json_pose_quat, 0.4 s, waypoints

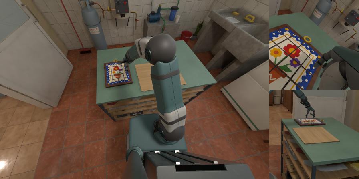R 612 247 95, -8 8 -99, 97 25 -5, 48, tips 16 4 123, 15 91 125, 7 43 71. Base. Camera 7 172 723, 50 -1 -87, -2 -100 0
{"arm": {"position": [0.612, 0.247, 0.095], "rotation": [0.054, -0.613, -0.788, -0.008], "gripper": 0.048, "thumb": [0.016, 0.004, 0.123], "index": [0.015, 0.091, 0.125], "middle": [0.007, 0.043, 0.071]}, "base": [0.000, 0.000, 0.000]}

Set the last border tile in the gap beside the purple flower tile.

{"arm": {"position": [0.549, 0.225, 0.173], "rotation": [0.069, -0.571, -0.814, 0.081], "thumb": [0.015, 0.004, 0.123], "index": [0.016, 0.090, 0.123], "middle": [0.007, 0.043, 0.074]}, "base": [0.000, 0.000, 0.001]}
